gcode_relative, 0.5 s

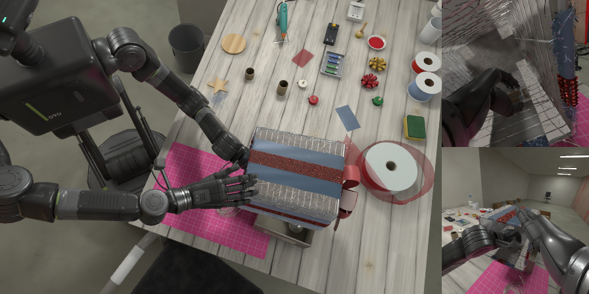R 459 328 288, -30 60 -74, 52 76 40, 18, tips 56 104 75, 27 144 97, 4 130 119, -20 138 105, -40 121 87. L 531 458 136, 47 8 -88, -58 -72 -38, 30, tips 15 -24 124, 24 -68 125, 6 -69 125, -10 -43 56, -22 -42 51. Camera 668 217 1107, -33 16 -93, 44 90 -1

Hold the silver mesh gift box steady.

T1 G91 G1 X0.0 Y0.0 Z0.0 A0.0 B0.0 C0.0 S14.3
T1 M100 (ring) 6.6 -3.4 2.4
T2 G91 G1 X0.0 Y0.0 Z0.0 A0.0 B0.0 C0.0 S37.9
T2 M100 (thumb) -2.0 18.9 3.8
T2 M100 (index) 1.6 -12.2 2.0
T2 M100 (middle) 0.2 -11.5 2.3
